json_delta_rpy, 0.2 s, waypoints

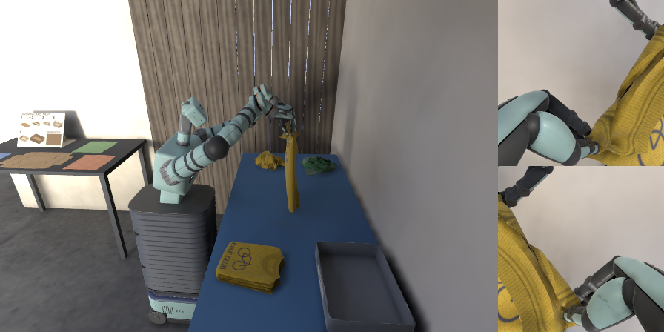R 617 -92 442, 30 0 -96, 94 19 29, 2, tips 13 27 105, 18 41 105, 2 42 106. L 617 63 443, 30 0 -96, -94 19 -29, 1, tips 14 -28 104, 18 -41 105, 3 -41 105. Base. Camera 566 -1331 848, -10 90 -42, 99 10 -2

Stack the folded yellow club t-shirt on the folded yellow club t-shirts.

{"right": {"position": {"x": 2.2, "y": 2.1, "z": 21.5}, "rotation": {"roll": 0.1, "pitch": -1.5, "yaw": 0.0}, "grip": 0.00, "thumb": {"thumb_x": 4.9, "thumb_y": 37.2, "thumb_z": -20.3}, "index": {"index_x": -4.0, "index_y": -25.7, "index_z": -16.2}, "middle": {"middle_x": 2.7, "middle_y": -15.2, "middle_z": -9.5}}, "left": {"position": {"x": 1.1, "y": 2.6, "z": 21.5}, "rotation": {"roll": 0.1, "pitch": -1.5, "yaw": 0.0}, "grip": 0.00, "thumb": {"thumb_x": 4.4, "thumb_y": -36.8, "thumb_z": -20.2}, "index": {"index_x": -3.9, "index_y": 26.2, "index_z": -16.1}, "middle": {"middle_x": 0.8, "middle_y": 12.2, "middle_z": -7.6}}, "base": {"forward": 0.2, "left": -0.1, "turn_left": 0.0}}
